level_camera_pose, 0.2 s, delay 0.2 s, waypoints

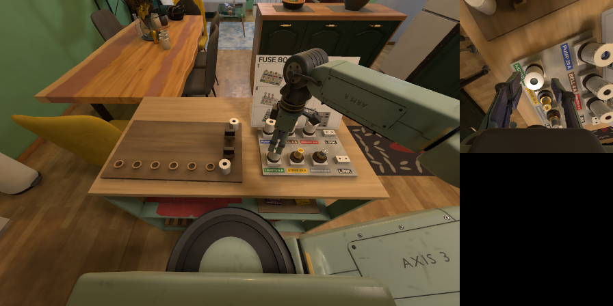R 167 410 354, 0 100 0, 39 0 92, 56. Base. Head 1 53. Camera 537, 0 80 60, 100 0 0
R542602338500600500539500592056 B500500500 E500500

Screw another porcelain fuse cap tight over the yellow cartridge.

R532596350500600500478500597056 E503497
